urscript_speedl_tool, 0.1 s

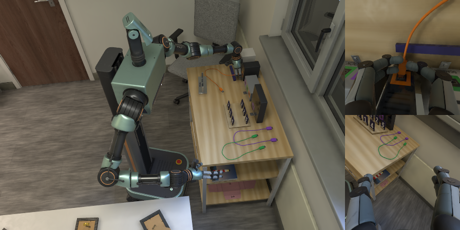R 91 1415 778, 75 49 45, 65 -39 -65, 126, tips 0 -75 146, 12 74 147, -12 74 147. L 356 1521 1590, 13 99 -10, -3 11 99, 8, tips 0 15 130, 12 -6 131, -12 -14 131. Base. Camera 1558, -6 77 63, 100 8 0

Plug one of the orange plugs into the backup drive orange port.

speedl(in_tool([0.000, 0.000, 0.000, 0.00, 0.00, 0.00]), a=5) # right
rq_move(0) # right
set_thumb([0.000, 0.000, 0.000]) # right
set_index([0.000, 0.000, 0.000]) # right
set_middle([0.000, 0.000, 0.000]) # right
speedl(in_tool([-0.004, -0.002, 0.000, 0.00, 0.00, 0.00]), a=5) # left
rq_move(255) # left
set_thumb([0.000, 0.000, 0.000]) # left
set_index([0.000, 0.000, 0.000]) # left
set_middle([0.000, 0.000, 0.000]) # left
set_base([0.000, 0.000, 0.00])
